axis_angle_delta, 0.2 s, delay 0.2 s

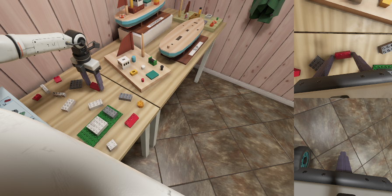R 72 -423 333, 19 -27 -94, -5 -96 26, 0. L 483 504 763, -1 0 -100, -2 -100 0, 80. Base. Head 25 52. Camera 138 32 1305, 56 26 -79, 42 -91 0

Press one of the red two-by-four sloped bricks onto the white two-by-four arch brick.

right position: 0.0 0.0 0.0
left position: 0.0 0.0 -0.5; rotation: 0.17 -0.98 0.10 0.4; gripper: 2.9
base: 0.0 0.0 0.0
